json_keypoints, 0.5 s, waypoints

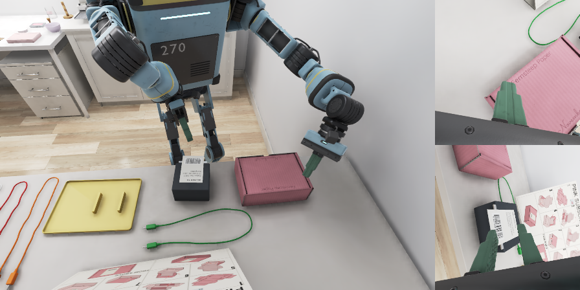R 381 -95 135, 91 6 -41, 42 -14 90, 30. L 669 194 140, 28 -51 -82, -91 -40 -6, 0. Base. Camera 924 -215 693, -62 26 -74, 38 92 1
{"right": {"points": [271.7, -101.3, 185.0, 370.3, -91.0, 112.9, 391.2, -98.2, 157.9]}, "left": {"points": [635.7, 254.5, 237.9, 659.6, 189.7, 139.2, 677.9, 197.8, 140.4]}, "base": [0.0, 0.0, 0.000]}

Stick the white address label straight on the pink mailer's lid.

{"right": {"points": [272.5, -101.3, 184.9, 371.0, -91.0, 112.6, 391.9, -98.2, 157.6]}, "left": {"points": [636.5, 254.4, 237.5, 660.4, 189.7, 138.8, 678.6, 197.7, 140.0]}, "base": [-56.7, 44.3, -0.060]}
